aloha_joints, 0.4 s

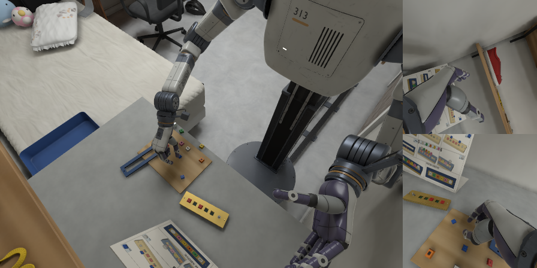R joints -3 41 -21 104 46 -42 22, 464 -219 861, -4 40 -91, 99 10 1, 10, tips 15 29 124, 15 65 126, 6 44 74, -10 40 66, -22 40 59. L joints 3 19 -9 142 -7 -57 131, 525 191 1257, 79 -59 14, -61 -75 26, 96, tips 15 12 123, 21 -106 124, 4 -106 125, -13 -107 122, -28 -104 102. Torso joints 838. Base. Camera 652 135 1642, -37 -38 -85, -68 73 -3
[0.054, 0.332, -0.153, 2.472, -0.117, -0.992, 2.278, 1.00, 0.015, 0.012, 0.123, 0.021, -0.106, 0.124, 0.004, -0.106, 0.125, -0.013, -0.107, 0.122, -0.028, -0.104, 0.102, -0.052, 0.718, -0.358, 1.816, 0.808, -0.739, 0.390, 0.11, 0.015, 0.029, 0.124, 0.015, 0.065, 0.126, 0.006, 0.044, 0.074, -0.010, 0.040, 0.066, -0.022, 0.040, 0.059, 0.838, 0.000, 0.000, 0.000]

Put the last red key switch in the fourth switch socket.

[0.055, 0.331, -0.154, 2.472, -0.119, -0.993, 2.278, 1.00, 0.015, 0.012, 0.123, 0.021, -0.106, 0.124, 0.004, -0.106, 0.125, -0.013, -0.107, 0.122, -0.028, -0.104, 0.102, -0.223, 0.915, -0.252, 1.773, 1.058, -0.557, 0.275, 0.11, 0.015, 0.029, 0.124, 0.015, 0.064, 0.126, 0.006, 0.043, 0.074, -0.010, 0.041, 0.065, -0.021, 0.040, 0.059, 0.838, 0.000, 0.000, 0.000]
